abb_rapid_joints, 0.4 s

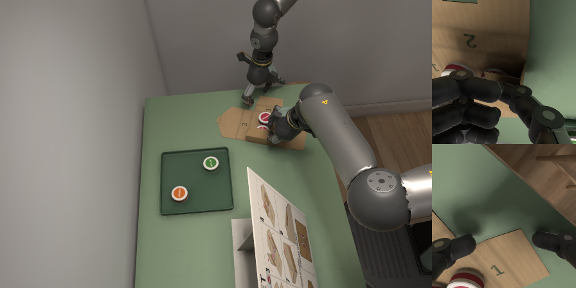R joints 91 43 -112 89 -65 0 -91, 564 -276 12, 5 4 -100, -68 -73 -6, 52, tips 0 -36 132, 23 103 129, 0 34 133, -23 101 130. L joints 82 12 -102 96 -53 -25 58, 536 -107 40, 33 -34 -88, 36 91 -21, 0, tips 0 -2 144, 23 -11 108, 0 -11 108, -23 -11 108. Torso joints 781. Camera 642 550 955, 5 -57 -82, -100 0 -6
T_ROB_R: MoveAbsJ [90.6,43.4,-112.1,89.4,-64.7,0.4,-90.9], vmax, fine, tool0;
T_ROB_R: g_MoveTo 51.8;
T_ROB_R: Set_thumb [0.0,-35.7,131.8];
T_ROB_R: Set_index [23.0,102.5,129.2];
T_ROB_R: Set_middle [0.0,33.8,133.2];
T_ROB_R: Set_ring [-23.0,101.3,130.4];
T_ROB_L: MoveAbsJ [82.1,11.7,-101.9,95.7,-52.9,-25.4,57.6], vmax, fine, tool0;
T_ROB_L: g_MoveTo 0.0;
T_ROB_L: Set_thumb [0.0,-1.8,144.1];
T_ROB_L: Set_index [23.0,-11.2,108.4];
T_ROB_L: Set_middle [0.0,-11.4,107.8];
T_ROB_L: Set_ring [-23.0,-11.2,108.4];
Set_torso [780.6];

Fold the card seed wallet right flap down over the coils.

T_ROB_R: MoveAbsJ [89.6,42.5,-111.9,88.5,-64.0,-0.1,-89.8], vmax, fine, tool0;
T_ROB_R: g_MoveTo 51.7;
T_ROB_R: Set_thumb [0.0,-36.1,131.6];
T_ROB_R: Set_index [23.0,102.5,128.8];
T_ROB_R: Set_middle [0.0,34.0,133.4];
T_ROB_R: Set_ring [-23.0,103.4,129.1];
T_ROB_L: MoveAbsJ [81.7,11.5,-102.3,94.8,-52.6,-25.3,57.0], vmax, fine, tool0;
T_ROB_L: g_MoveTo 6.8;
T_ROB_L: Set_thumb [0.0,12.7,150.1];
T_ROB_L: Set_index [23.0,-10.8,109.1];
T_ROB_L: Set_middle [0.0,-11.7,108.3];
T_ROB_L: Set_ring [-23.0,-10.8,109.1];
